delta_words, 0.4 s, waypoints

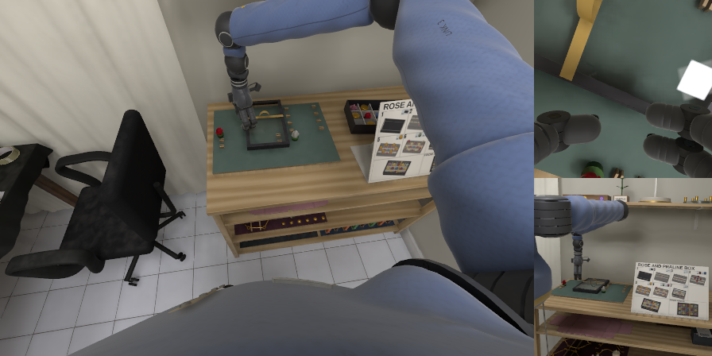R -99 642 704, 1 100 -1, 45 -1 -89, 36, tips 0 -30 159, 15 28 160, -15 29 161. Base. Head -6 57. Camera 716, 0 84 55, 100 0 0

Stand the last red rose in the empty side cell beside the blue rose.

R left 112 down 4 near 17 ccw 1 close 1t500500500i500500500m500500500 B500500500 E501500
